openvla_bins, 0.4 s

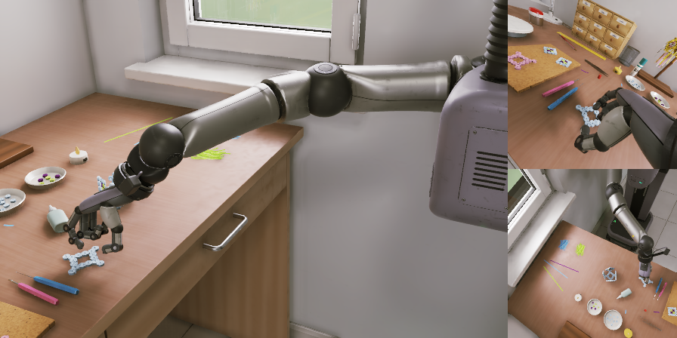R -250 130 870, -10 99 8, -95 -12 29, 21, tips 14 16 90, 14 62 91, 5 37 62, -8 34 55. Camera 535, -3 -89 -46

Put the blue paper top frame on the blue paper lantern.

128 135 133 128 128 128 66 128 128 128 128 128 128 128 128 128 128 128 128
